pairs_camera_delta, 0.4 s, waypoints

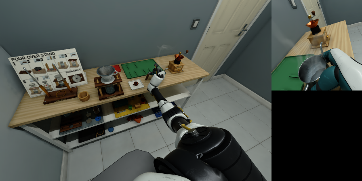R 190 -161 919, -29 -26 92, 95 -21 24, 96, tips 15 -10 124, 21 101 126, 4 103 126, -13 104 122, -28 100 104. Base. Head -35 44. Camera 630, 2 -69 -73

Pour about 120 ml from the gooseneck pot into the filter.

position x=+0 y=+0 z=+0 grip=-2 thumb thumb_x=-1 thumb_y=+1 thumb_z=+0 index index_x=+0 index_y=+3 index_z=-1 middle middle_x=+0 middle_y=-5 middle_z=+0 ring ring_x=+0 ring_y=-8 ring_z=+0 little little_x=+0 little_y=-10 little_z=+4 | base forward=+0 left=+0 turn_left=+0.0 | head pan=+0.1 tilt=+0.0
